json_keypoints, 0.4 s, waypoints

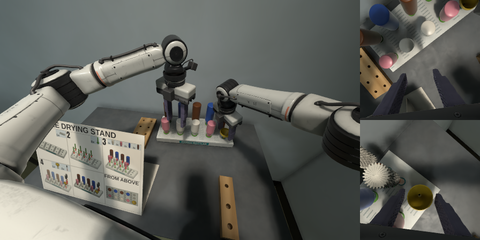R 611 -41 78, 18 -19 -97, -72 -69 0, 67. L 491 170 198, 0 0 -100, -26 -97 0, 58. Base. Head 20 44. Camera 147 28 560, 67 25 -70, 34 -94 0
{"right": {"points": [589.0, -18.2, 194.1, 641.7, -10.6, 78.2, 579.3, -70.5, 78.2]}, "left": {"points": [490.6, 170.4, 318.4, 480.5, 132.4, 198.6, 500.7, 207.5, 198.3]}, "base": [0.0, 0.0, 0.000], "head": [0.351, 0.769]}

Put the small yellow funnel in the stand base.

{"right": {"points": [575.0, -15.7, 239.9, 631.5, -4.4, 124.0, 561.9, -71.3, 123.8]}, "left": {"points": [490.8, 170.4, 318.5, 480.7, 132.4, 198.7, 500.9, 207.5, 198.4]}, "base": [0.2, 0.1, 0.000], "head": [0.349, 0.770]}
